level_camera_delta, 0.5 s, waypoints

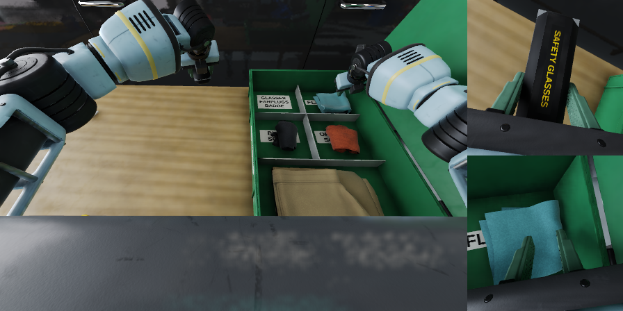R 451 433 577, 30 85 44, 95 -32 -2, 31. L -114 338 558, -12 84 53, 97 -1 24, 55. Base. Head 0 58. Camera 518, 0 85 53, 100 0 0

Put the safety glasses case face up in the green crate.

R452473501500500524504 L500500500500500500493 B500500500
